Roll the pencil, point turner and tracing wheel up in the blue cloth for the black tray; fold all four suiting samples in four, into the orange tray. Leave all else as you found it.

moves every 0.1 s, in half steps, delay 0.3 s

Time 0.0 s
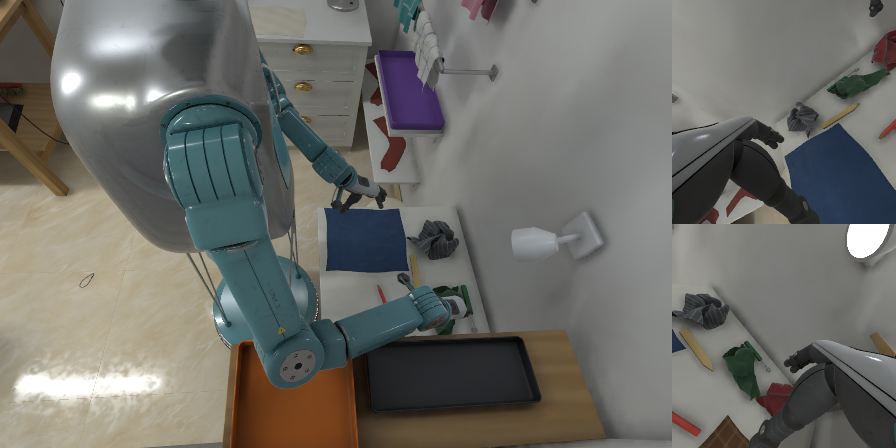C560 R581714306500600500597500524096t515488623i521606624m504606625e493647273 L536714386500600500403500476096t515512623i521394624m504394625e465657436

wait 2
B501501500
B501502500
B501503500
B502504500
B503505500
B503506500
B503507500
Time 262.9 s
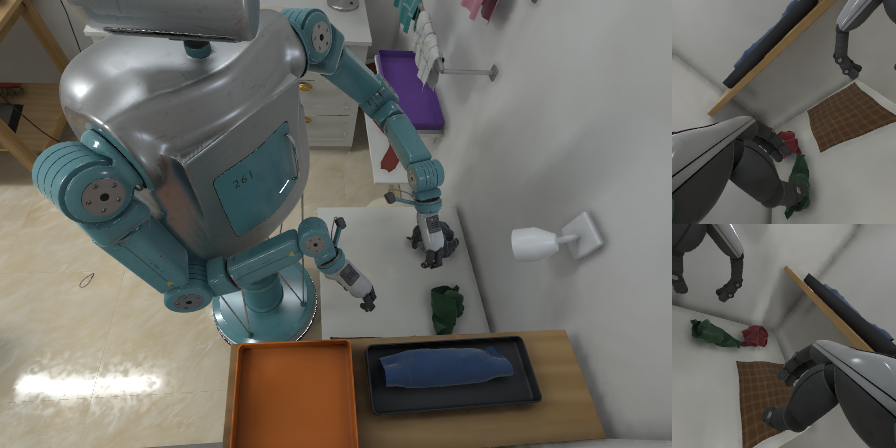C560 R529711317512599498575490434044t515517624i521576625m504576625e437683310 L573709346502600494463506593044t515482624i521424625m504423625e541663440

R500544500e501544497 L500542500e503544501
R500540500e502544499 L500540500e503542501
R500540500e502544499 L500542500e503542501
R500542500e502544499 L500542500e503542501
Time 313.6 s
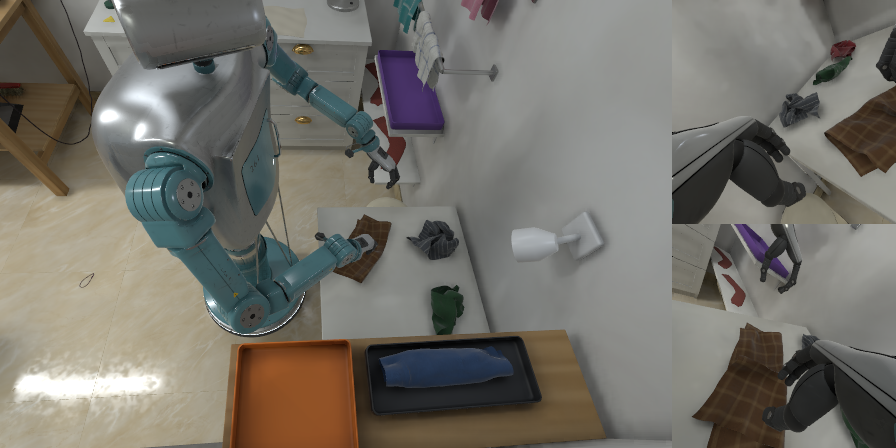C560 R539754367505600503582495557044t515518624i521576626m504576625e462696306 L558745432503599484407509536043t515482625i521424625m504424625e477689491

R494504496505532496500 L494510466498504496500
R494504496505532496500 L494510466
R494504496505532496500 L494510466498502496500
R492504497505532496500 L494510466498504496500
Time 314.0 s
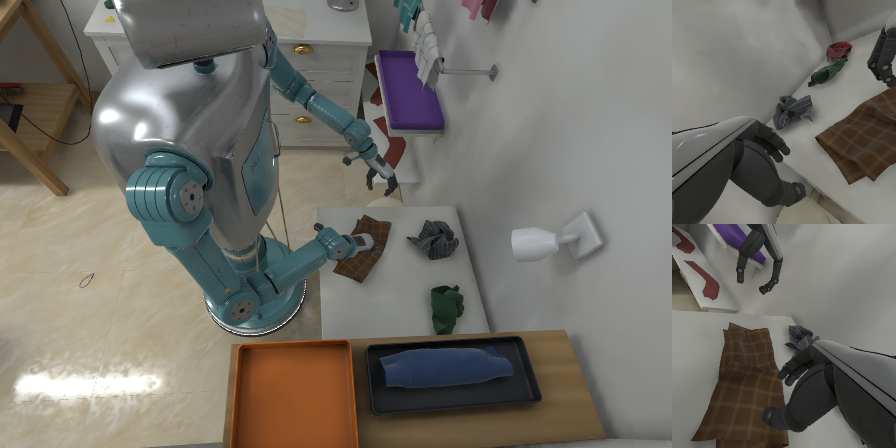C560 R538753367508600505592491537044t515518624i521576626m504576625e454701312 L557748425503599483408510537043t515482625i521424625m504424625e476693487

R492502497505532496500e475508527 L494510466
R493502499503532497500e484504518 L494510467501502497500
R495504498503532497500 L494510466498502496500
R493504499505532498500e482506528 L494510466498504496500
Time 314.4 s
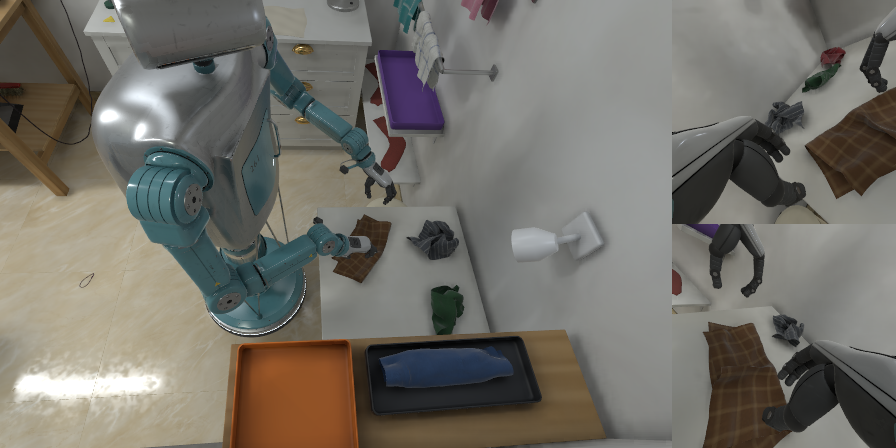C560 R537754366512599506598487514044t515518624i521576626m504576625e447703319 L555750418505598482409512539043t515482625i521424625m504424625e476695482

R492504497505532498500e488504518 L494510466
R494502496505532496500e495502513 L495510465499502498500
R493504499505532496500e496500515 L495510465498504496500
R493504499505530496500 L494510466
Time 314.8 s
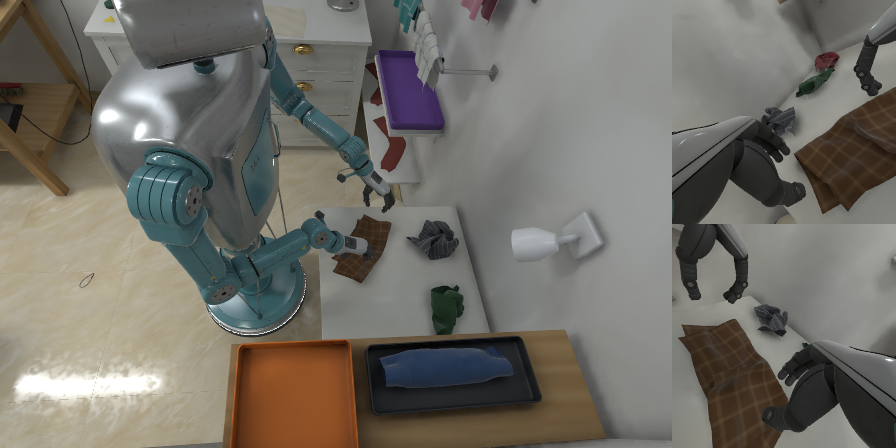C560 R535755366515599506598485490044t515518624i521576626m504576625e444704324 L554752411507598482410514541043t515482625i521424625m504424625e475698476

R493504499505530496500 L494510466499502498500
R494504496503530497500 L494512467498502496500
R497516497502520499500 L497522479
R498532501 L496532491
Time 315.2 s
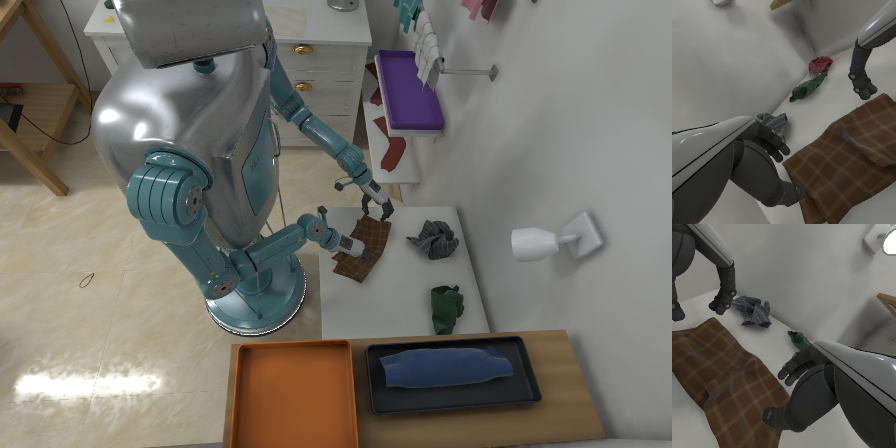C560 R534755365520598506593483467044t515518624i521576626m504576625e442705329 L553754403508598481411516543043t515482625i521424625m504424625e475700471

R500538500 L498538496
R500538500 L499538498
R500528500 L500528500
R501516502 L500516500
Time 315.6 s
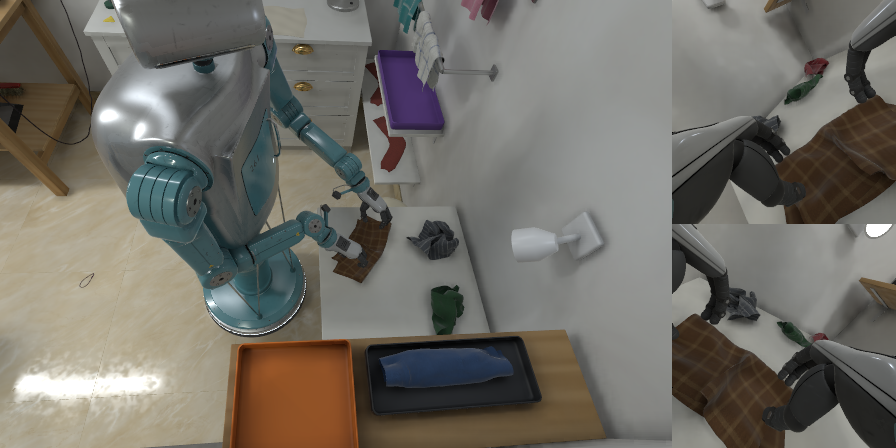C560 R534760365521598505588483456044t515518624i521576626m504576625e441705333 L552759399510598480412518543043t515482625i521424625m504424625e474701467

R500512500 L500512500
R499510498 L500510500
R501506493 L504506505
R501502487 L506502508
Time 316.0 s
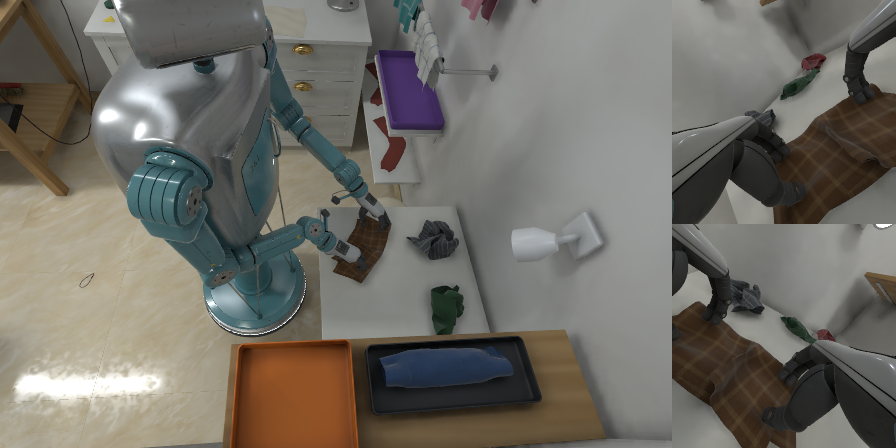C560 R534765365521598505588483457044t515518624i521576626m504576625e442705334 L552765399510598480412518543043t515482625i521424625m504424625e475701465

R502500484 L507500510
R502500484 L507500510
R502500484 L507500510
R501500482 L507500510
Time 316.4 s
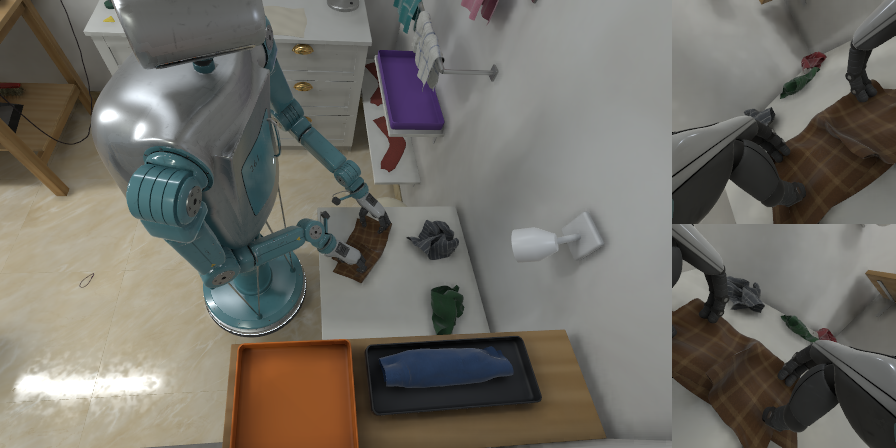C560 R534766363521598505588483457044t515518624i521576626m504576625e442705332 L553766400510598480412518543043t515482625i521424625m504424625e475701466

R501500482 L508500509
R502500484e501500482 L508500509
R502500484 L508500509
R502500484 L506500508
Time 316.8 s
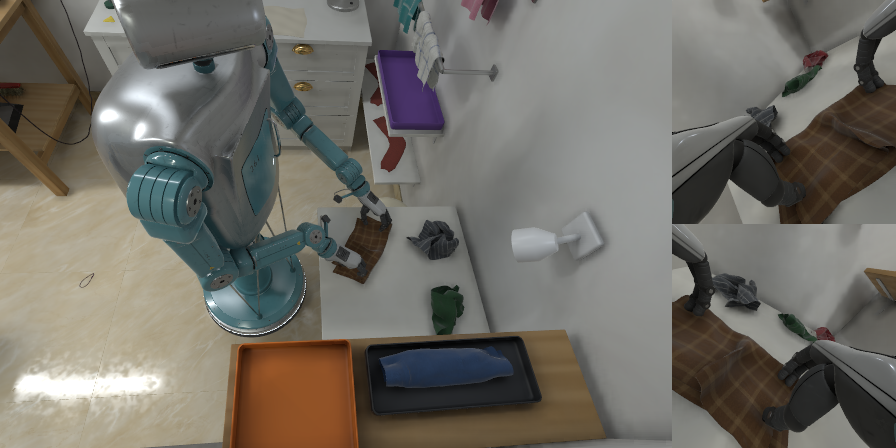C560 R534766360521598505588483457044t515518624i521576626m504576625e442705330 L555766402510598480411518543043t515482625i521424625m504424625e477700467

R500500491 L502500505
L501500502
hold
hold
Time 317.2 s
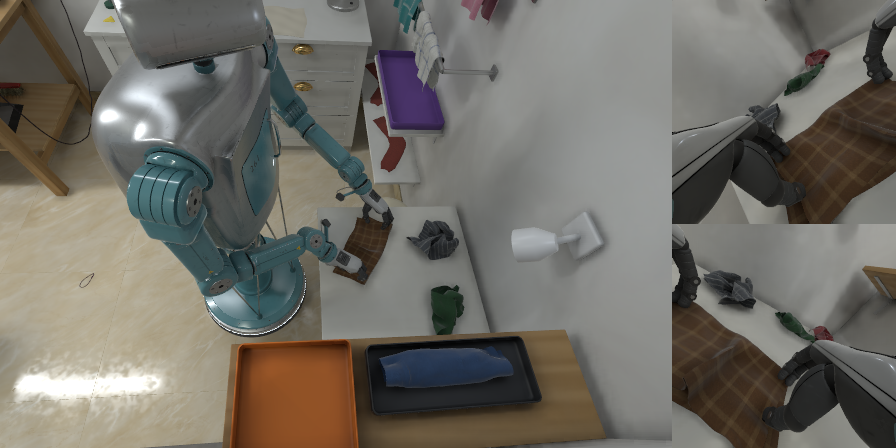C560 R534766356521598505588483457044t515518624i521576626m504576625e442705327 L556766404510598480412518543043t515482625i521424625m504424625e478700469

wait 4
L498500501
hold
hold
hold
R499494503 L498494496
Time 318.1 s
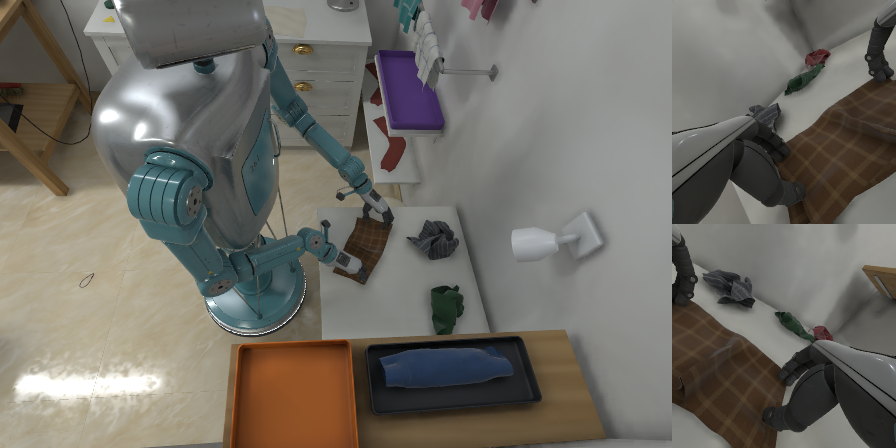C560 R534766356521598505588483457044t515518624i521576626m504576625e442705327 L556766404510598480412518543043t515482625i521424625m504424625e478700469

R499488507 L495488493
R500484509 L492484491
R498486510 L492484491
R497492512 L489492490
R495498518 L485498487
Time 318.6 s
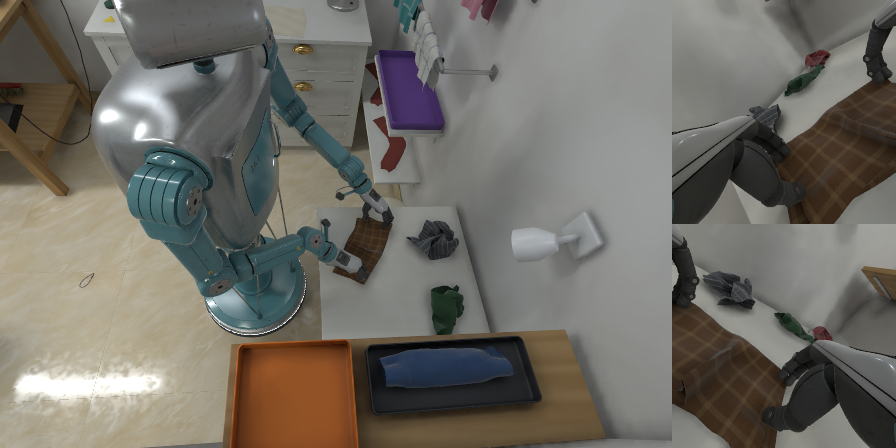C560 R534764358521598505588483457044t515518624i521576626m504576625e441705328 L555764403510598480412518543043t515482625i521424625m504424625e477700469

R494502520 L480502485
R495502518 L483502486
R498506510 L490506491
R499510503 L497510497
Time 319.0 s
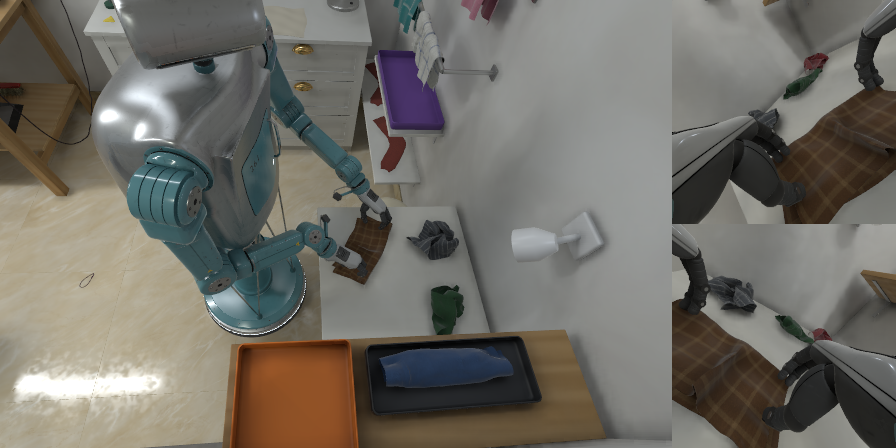C560 R533763360521598505588483457044t515518624i521576626m504576625e441705330 L553763401510598480412517543043t515482625i521424625m504424625e474701467

R500510500 L497512499
R500510500 L500512500
R500510500 L500512500
R502510499 L501510502
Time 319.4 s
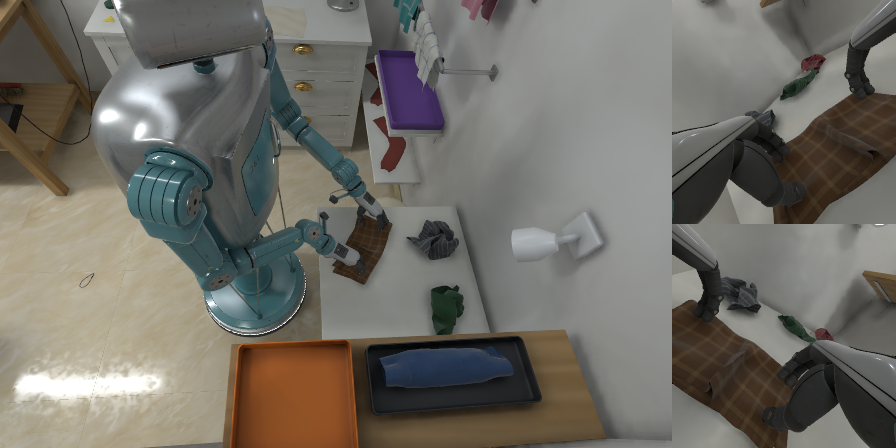C560 R533764362521598505588483457044t515518624i521576626m504576625e441705331 L551764400510598480411518543043t515482625i521424625m504424625e473702466

R501508497 L503506503
R500504496 L508504508
R500504491 L510504509
R500504491 L511504510
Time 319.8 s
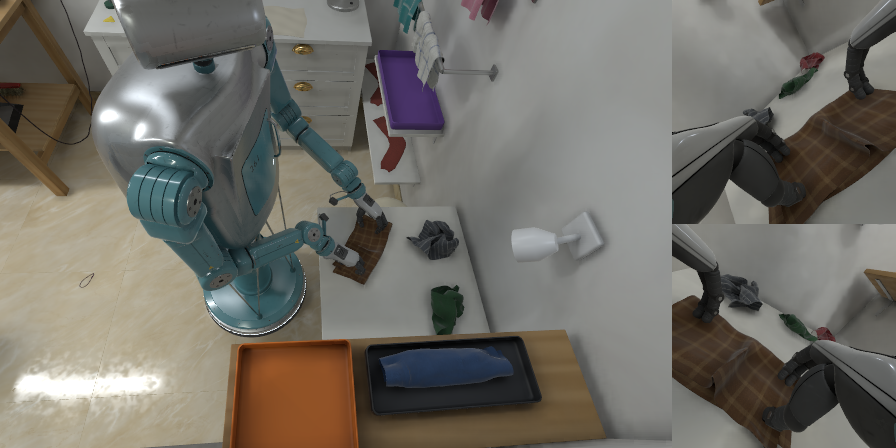C560 R533766362521598505588483457044t515517624i521576626m504576625e441705331 L551766400510597480412518543043t515482625i521424625m504424625e473702466

R500504491 L511504510
R500504491 L511502510
R500504491 L511502510
R499504492 L512504508t498501499
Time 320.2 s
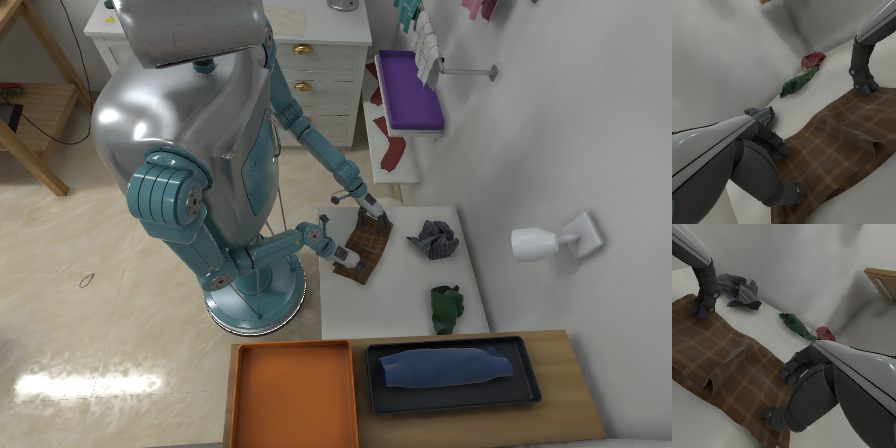C560 R533766361521598505588483457044t516517624i521576626m504576625e441705330 L553766401509598480411517543043t516482625i521424625m504424625e475701467

R499504492t498500501 L512502508
R499504492 L510502509t497501500
R499504494 L507502506
hold
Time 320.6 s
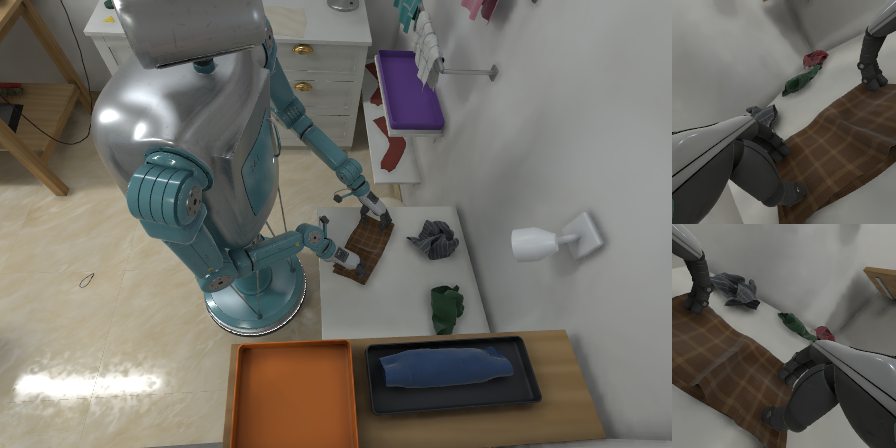C560 R533766360521598505588483456044t516518624i521576626m504576625e441705330 L555766403509598480411517543044t516483624i521424625m504424625e477700467

Rt497499500
hold
R498502496t498504499i500497500m500497500 L501502502t499498500i500502500m500503500
R498494496t499505499m500499500 L500492500t500495500i500504500m500505500
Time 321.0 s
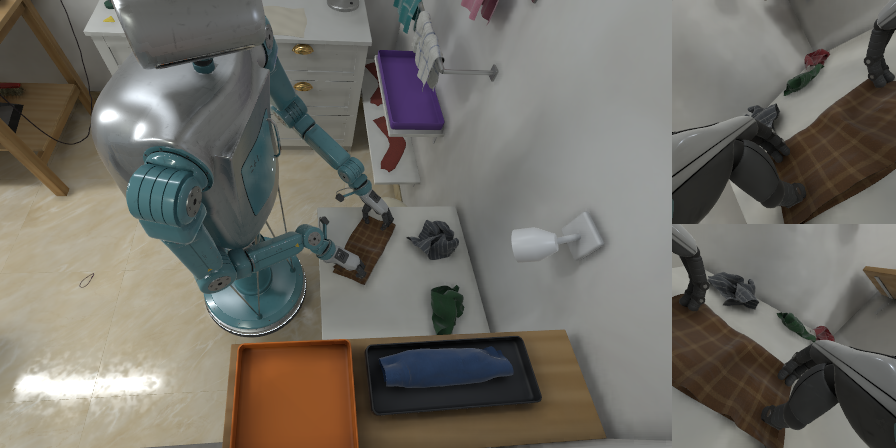C560 R533766359521598505588483456044t516518625i521576626m504576625e441705329 L556766403510598480411518543044t515483624i521424625m504424625e478700468

R499484498t501517497i500489498m500495499 L498482501i500504500
R500474500t500502500i500497500m500497500 L499474498i500502500m500501500
R502474499t501511498i500492498m500495499e502500490 L502474499501500502500t501490498i500506499m500503499
R517484490499500507500t499494501i500503501m500499501 L520482491508500503500t500499500i500501500m501500500
R538492481496502515500t500495501 L537492486514500507500t500496500i500502500m500502500
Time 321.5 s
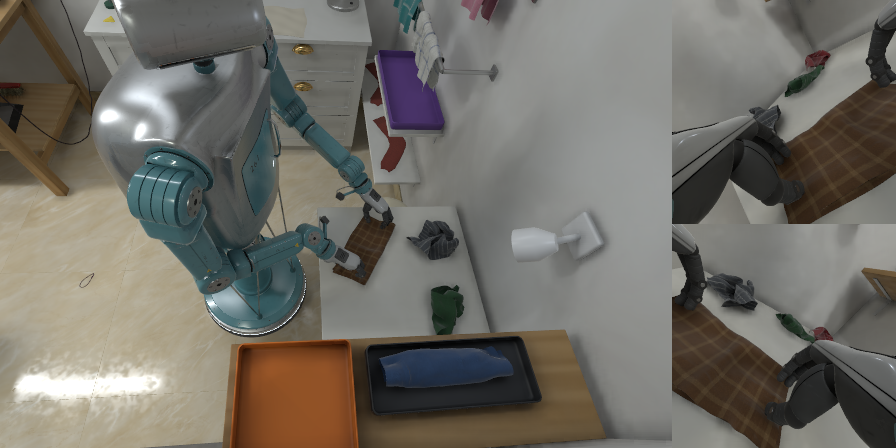C560 R533763359521598505588483456027t516528623i521568625m504572625e440705329 L556763404510598480411517543035t515479624i521428625m504428625e477700469

R546496475495502519500 L546496480517500510500t500504501i500498501m500499501
R545494478496500521500 L546496480519500509500
R542494477496500521500 L545494478518498507500t500503500m500499500
R541496480497500519500 L542494481517498508500
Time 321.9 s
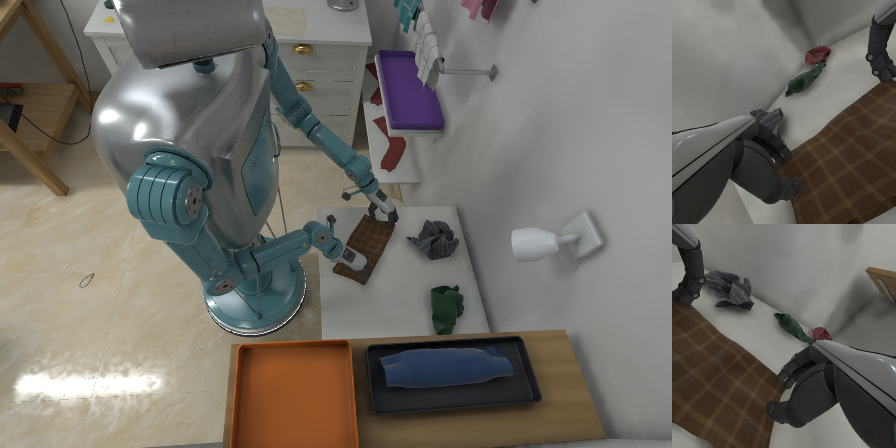C560 R539761356513599502589490456033t515524624i521571626m504571626e448704328 L562761401505599488411510544030t515475624i521430625m504430625e485699464

R527498486 L526496489511500506500
R510498493499500503500 L509498496
hold
hold
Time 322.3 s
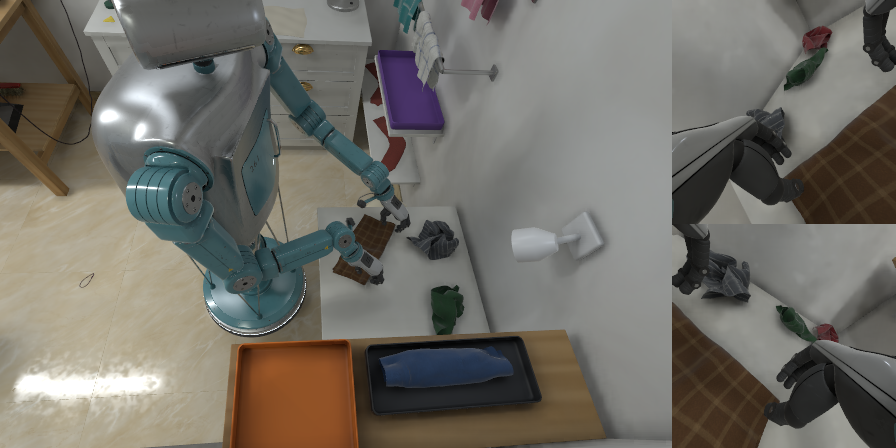C560 R546760351500600501590500456034t515523625i521571626m504571626e458702329 L570760398500600500410500544034t515478624i521429626m504429625e494696455

R499512503 L501510502
R499520507 L501520502
R498524510 L498524501
R497522508 L498524501
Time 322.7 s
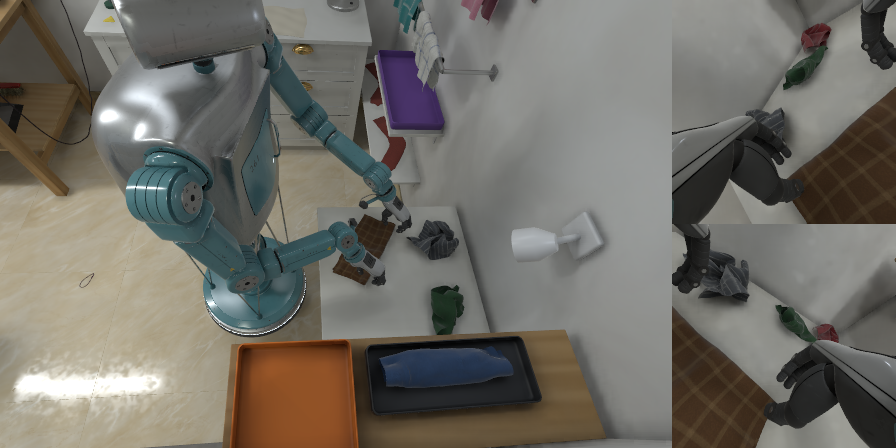C560 R546761351500600500590500456034t515523625i521571626m504571626e459702329 L570760398500600500410499544034t515478624i521429626m504429625e494695455

R498520505 L500520500
R499516503 L500516500
R500512500 L500512500
R500512500 L500512500
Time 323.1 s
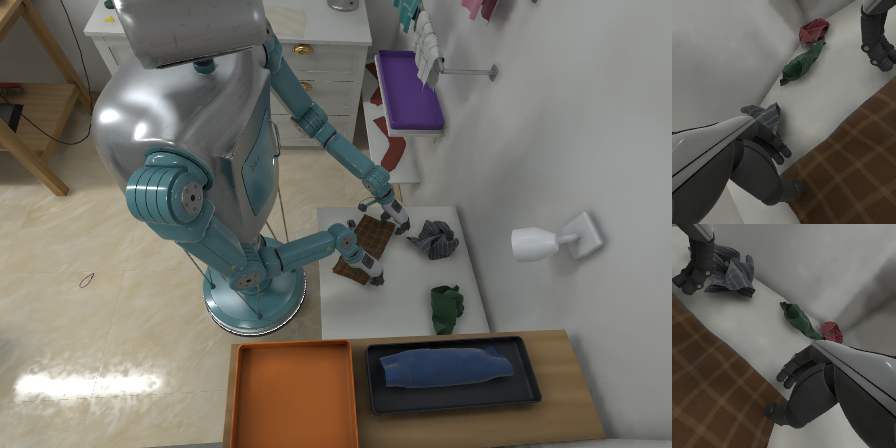C560 R546765353500600500590500456034t515523625i521571626m504571626e459702331 L570765398500600500410500544034t515478624i521429626m504429625e494696453

hold
hold
hold
R498502501t500502500i500498500m500498500 L497500503t500499500i500502500m500501500
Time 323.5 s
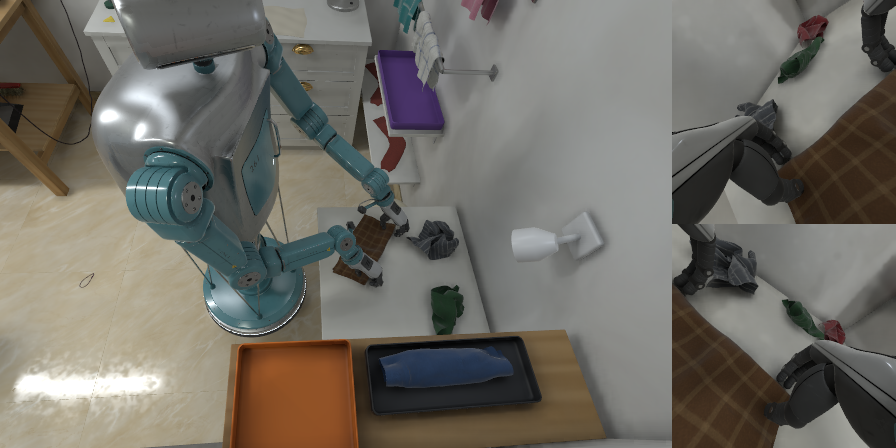C560 R546767353500600500590500456034t515523625i521571626m504571626e460702331 L570767398500600500410500544034t515478624i521429626m504429625e495696452

R495502502t500506500i500494500m500494500 L495500504t500495500i500506500m500505500
R493502503 L493502503
R495502502t500501500i500499500m500499500 L495500502t500496500i500505500m500505500
R496502500t501505499i500496499m500498499 L496500502t500499500i500501500m500501500
Rt501509498i500494499m500497499 Lt500497499i500503499m500501499
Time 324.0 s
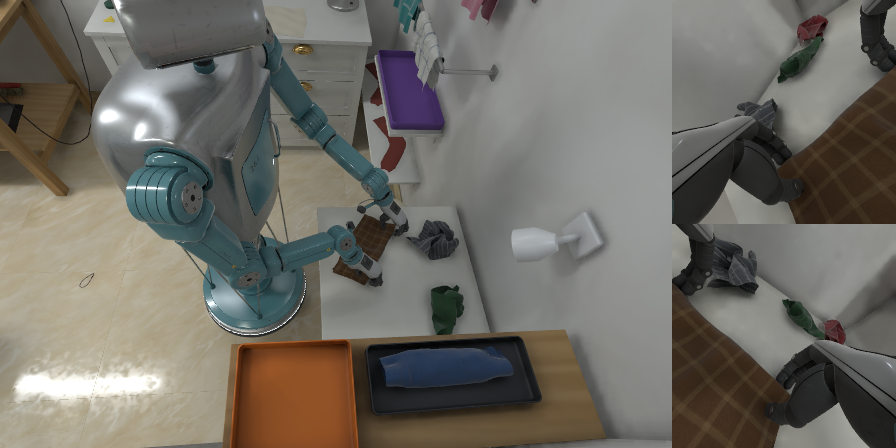C560 R545767353500600500590500456025t515527625i521567626m504567626e459702331 L569767399500600500410500544026t515474624i521433626m504432625e494696453

Rt501509498m500496499 Lt500493498i500506498m500502499
Ri500496499 Lt500492498i500506498m500503499
Rt500504499i500497499m500497499
Rt500501500i500499500m500498500 Li500502500
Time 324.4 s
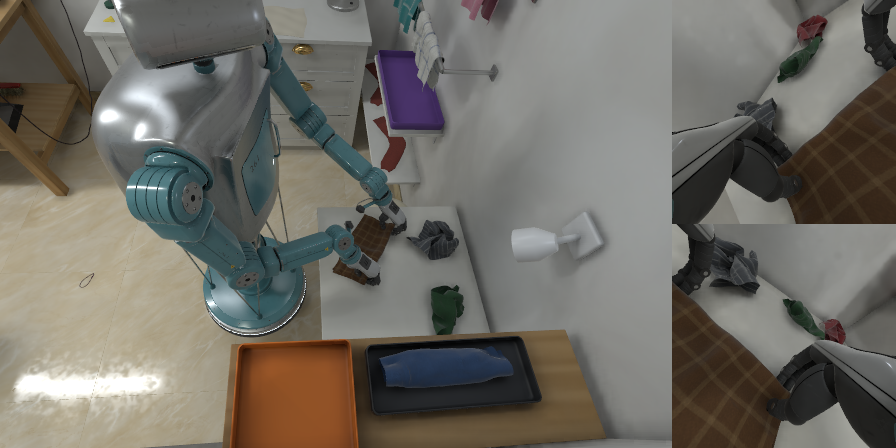C560 R544768354500600500590500456016t516532623i521562625m504565625e458702331 L568767399500600500410500544021t516472624i521436625m504434625e493696453

Rt500499501m500499500 Lt500498500m500501500
Rt499497501i500501500 Li500502500m500501500
Rt499500500i500499500m500499500 Lt500498500m500502500
R497500503t500504499i500497499m500498500 L496500502t500498500i500502500
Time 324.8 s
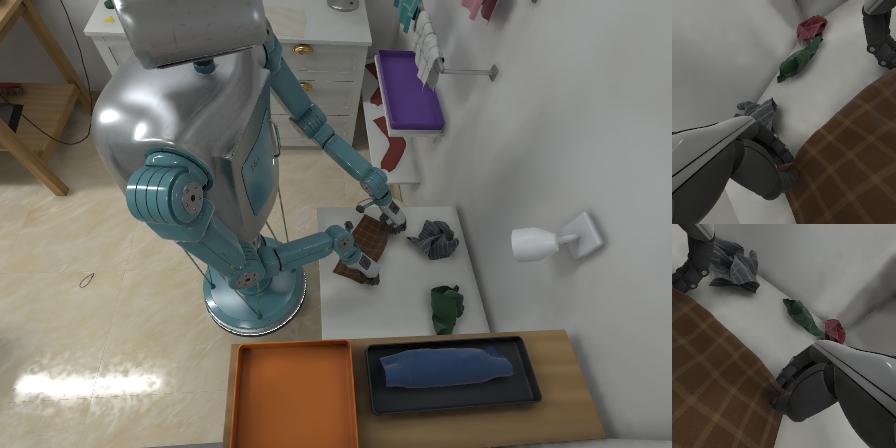C560 R545768353500600500590500456010t516536623i521560624m504562625e458702331 L568767399500600500410500544010t516464622i521442624m504437624e493696453

R493500505 L493500503m500502500
R491500504t501504499i500497499 L492500506t500498500i500502500
R493498503m500499500 L493500505t500498500i500502500m500502500
Rt500502500i500498500m500499500 Li500502500m500502500
Lt500498500i500502500m500502500
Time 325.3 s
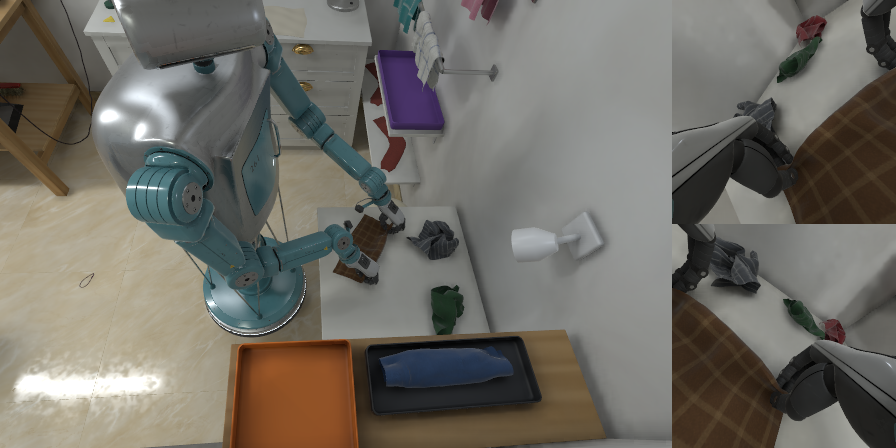C560 R543768354501600500590500456005t516539622i521557624m504560625e457702332 L567767400500600500410500544006t516462622i521444624m504440624e492697454

Rt500502500m500499500 L500500500t500498500i500502500m500502500
Ri500498500m500498500 Lt500498499i500503499m500502500
R498500501t500502499 L498500501t500497499m500502500
Rt500502499i500497499m500498499
Rt500503499m500498499
L500500500
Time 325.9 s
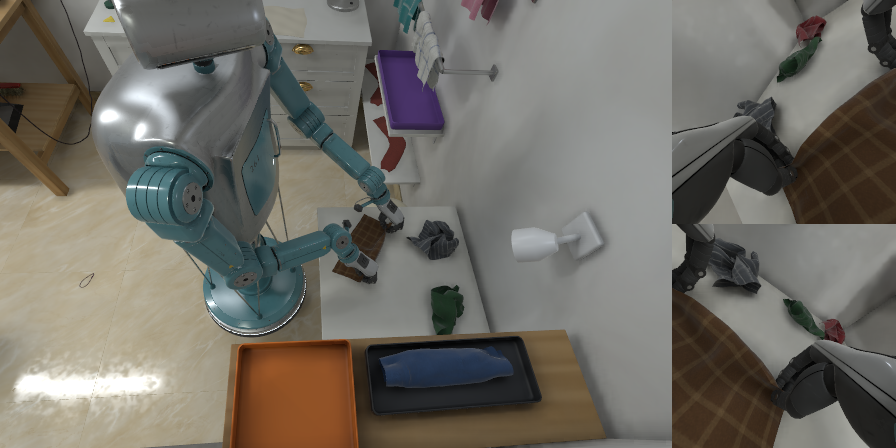C560 R543767354501600500590500456001t516541622i521556624m504558625e457703332 L567767400500600500410500544001t516460622i521446624m504443624e492697455

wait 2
Rt500504499i500496499 L500498500t500496499i499504499m500502499
R500498500t501509497i499493498m500497499 Lt501491497i499507498m500503499
Rt501510497 L500498500t501490497m500504499
R499498498i499492497m500496499 L500498500i500508497
Rt501510496 Lt501490497i500509497m500503499
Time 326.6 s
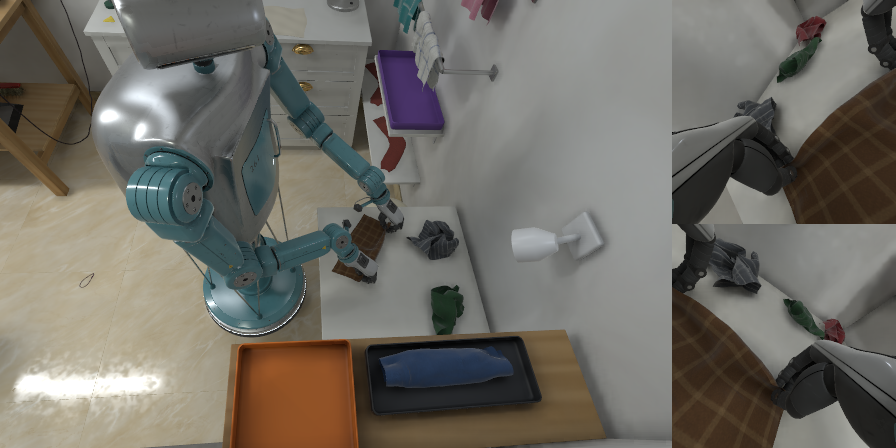C560 R543767355501600500590500456000t516541622i521555624m504557624e457703332 L567767400500600500410500544000t516460622i521446624m504444624e492697455

R500500500t501511496i500491497m500496499 Lt501489496m500503499
Li499510496
hold
Lm500503499
R500498500i499491496m500496498 L500498500
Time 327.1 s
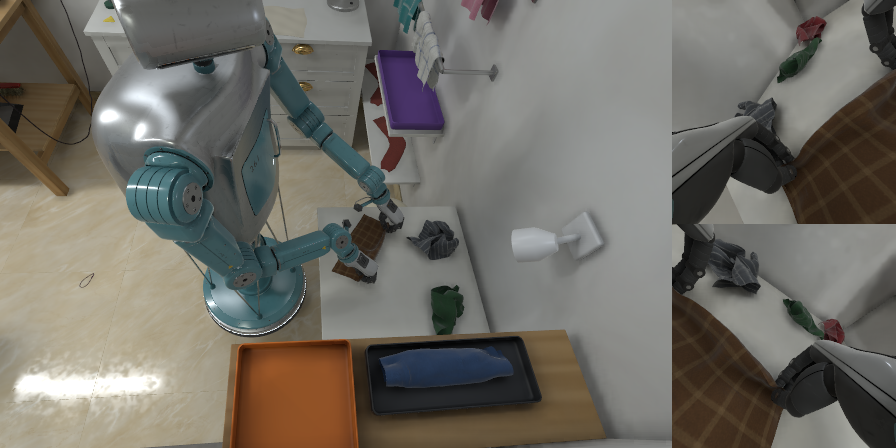C560 R543767354500600500590500456000t516541623i521555625m504555624e457703332 L567767400500600500410500544000t516458622i522446625m504446624e492697455

R500494500 L500494500
R502488499 L500488500t501489496
R502486499t501512496 L502486499
R502484499e505498491 L502484499i499510496
R502484499 L502484499
R504484498i500490496 L502484499e506496508
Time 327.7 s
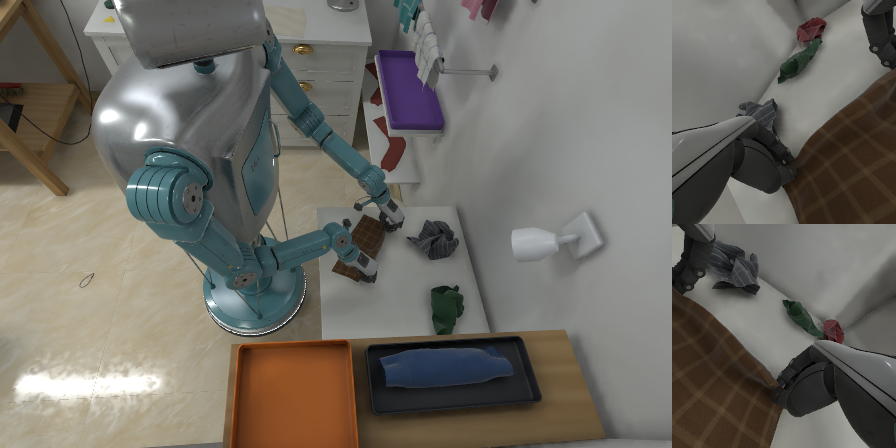C560 R543765354501600500590500456000t516542623i521555625m504555624e456703331 L567765400500600500410500544000t516458622i522446625m504447624e492697456

R502486499 L502486499
R502486499 L502486499t501489496
R500492500 L502492499
R500496500 L502496499
